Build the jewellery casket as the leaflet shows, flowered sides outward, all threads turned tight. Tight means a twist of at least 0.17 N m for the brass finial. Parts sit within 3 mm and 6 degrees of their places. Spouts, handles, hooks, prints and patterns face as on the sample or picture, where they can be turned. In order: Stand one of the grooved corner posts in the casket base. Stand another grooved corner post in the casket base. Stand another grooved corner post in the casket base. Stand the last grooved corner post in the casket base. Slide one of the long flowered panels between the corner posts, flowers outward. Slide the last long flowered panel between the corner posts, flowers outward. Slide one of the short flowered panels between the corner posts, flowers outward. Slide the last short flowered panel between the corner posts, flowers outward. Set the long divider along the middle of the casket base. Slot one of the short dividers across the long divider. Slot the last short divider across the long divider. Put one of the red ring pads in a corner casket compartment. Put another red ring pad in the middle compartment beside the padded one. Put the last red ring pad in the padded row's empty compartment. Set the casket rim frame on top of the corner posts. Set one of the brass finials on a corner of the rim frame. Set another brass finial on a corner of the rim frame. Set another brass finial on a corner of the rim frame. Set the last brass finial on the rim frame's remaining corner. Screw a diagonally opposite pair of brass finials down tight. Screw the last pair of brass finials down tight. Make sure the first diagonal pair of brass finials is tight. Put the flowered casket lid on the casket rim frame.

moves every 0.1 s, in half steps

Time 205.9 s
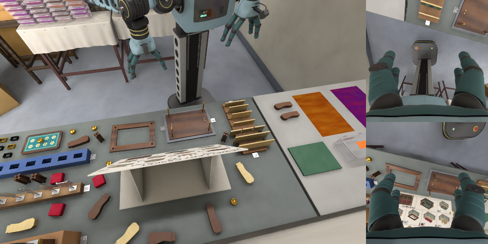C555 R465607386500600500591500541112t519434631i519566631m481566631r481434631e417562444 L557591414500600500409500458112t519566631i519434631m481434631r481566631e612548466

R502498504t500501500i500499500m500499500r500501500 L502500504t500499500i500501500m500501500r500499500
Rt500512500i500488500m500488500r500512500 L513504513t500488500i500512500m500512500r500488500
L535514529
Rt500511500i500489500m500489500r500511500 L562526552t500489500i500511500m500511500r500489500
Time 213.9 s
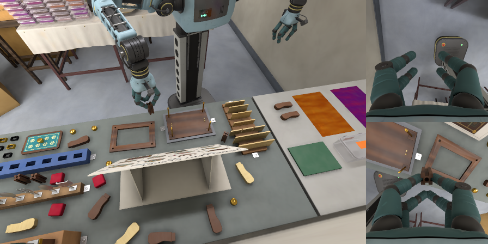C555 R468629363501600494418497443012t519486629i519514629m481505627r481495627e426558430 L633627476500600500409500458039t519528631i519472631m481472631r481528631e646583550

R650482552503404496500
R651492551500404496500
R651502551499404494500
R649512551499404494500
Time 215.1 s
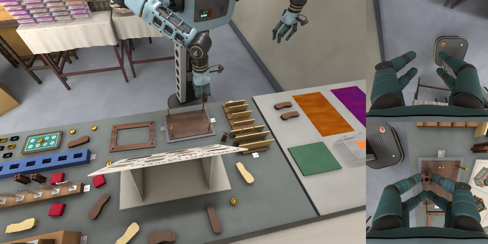C555 R520637380510599498520496402012t519486629i519514629m481505627r481495627e453551414 L633627476500600500409500458039t519528631i519472631m481472631r481528631e646583550

hold
Rt500520491i500468480m500478485r500522485
Rt500514495i500475487m500485492r500515492
Rt500510497i500481492m500491496r500509496
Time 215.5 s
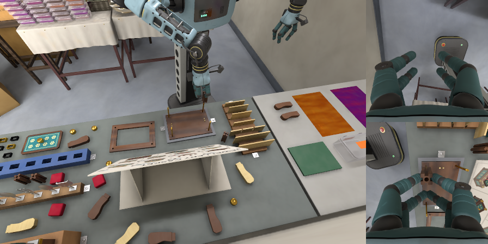C555 R520637380510599498520496402013t519485630i519514629m481505627r481495627e453551414 L633627476500600500409500458039t519528631i519472631m481472631r481528631e646583550

hold
R498500501i500482492
R497500499
hold
hold
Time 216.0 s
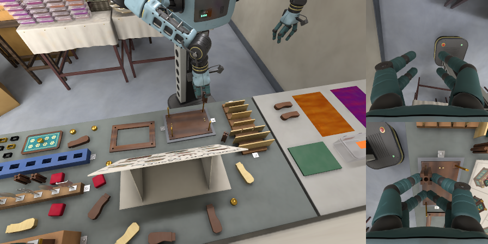C555 R520637380511599498520496402013t519484630i519514630m481506627r481494627e453551414 L633627476500600500409500458039t519528631i519472631m481472631r481528631e646583550

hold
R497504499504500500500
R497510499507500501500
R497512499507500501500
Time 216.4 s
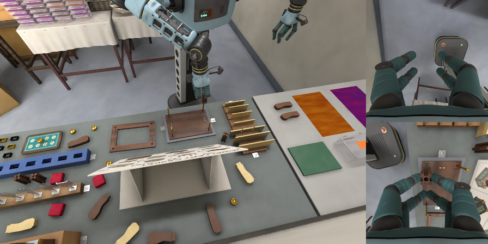C555 R520638380510599500520498402013t519484630i519514630m481506627r481494627e453552414 L633627476500600500409500458039t519528631i519472631m481472631r481528631e646583550

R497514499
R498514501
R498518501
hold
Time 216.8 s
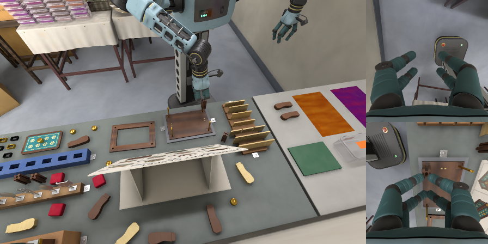C555 R520641379510599502520500402000t519491628i519504626m481506627r481494627e454553413 L633627476500600500409500458039t519528631i519472631m481472631r481528631e646583550

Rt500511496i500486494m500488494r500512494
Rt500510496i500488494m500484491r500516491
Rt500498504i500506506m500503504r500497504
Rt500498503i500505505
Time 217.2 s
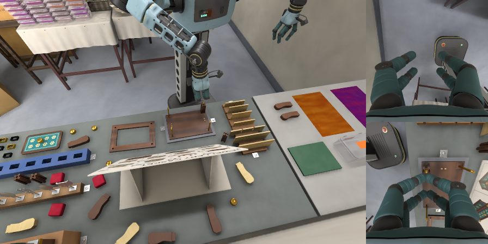C555 R520641379510599502520499402000t519491630i519505628m481507629r481493629e454553412 L633627476500600500409500458039t519528631i519472631m481472631r481528631e646583550

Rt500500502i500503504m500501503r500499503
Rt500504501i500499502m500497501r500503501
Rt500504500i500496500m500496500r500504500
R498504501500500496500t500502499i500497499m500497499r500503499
